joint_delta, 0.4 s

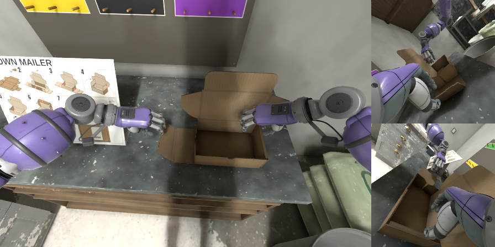R joints 32 56 -16 110 83 -62 -55, 436 -235 109, 19 2 -98, 29 95 8, 49, tips 15 15 124, 21 79 125, 4 79 125, -13 79 122. L joints 54 46 -48 92 113 -53 -84, 454 90 85, 13 -42 -90, 2 90 -43, 26, tips 15 -26 124, 21 -67 126, 4 -67 125, -13 -68 122. Torso joints 462. Base. Head -2 54. Camera 145 -2 559, 58 -2 -81, -3 -100 0

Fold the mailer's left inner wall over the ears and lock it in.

R544447432488405465681514t500493500i500505500m500506500r500506500 L501500499501497501503501t501499500i500500500m500500500 B500500500
